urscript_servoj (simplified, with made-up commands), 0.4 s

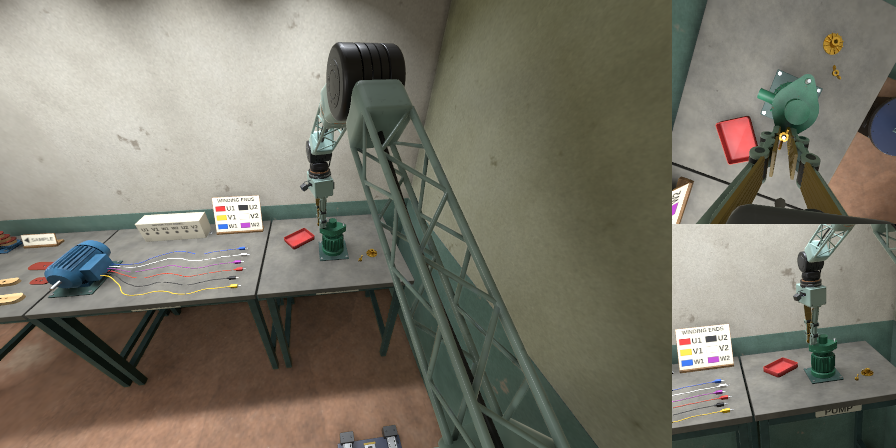R joints -11 50 77 0 53 86, 940 172 186, 0 0 -100, -97 -26 0, 15. Torso joints 157. Camera 67 200 803, 81 -9 -58, -11 -99 0
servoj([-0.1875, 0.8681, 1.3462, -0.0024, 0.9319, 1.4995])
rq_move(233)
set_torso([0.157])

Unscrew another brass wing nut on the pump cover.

servoj([-0.1880, 0.8675, 1.3477, -0.0043, 0.9295, 1.1232])
rq_move(255)
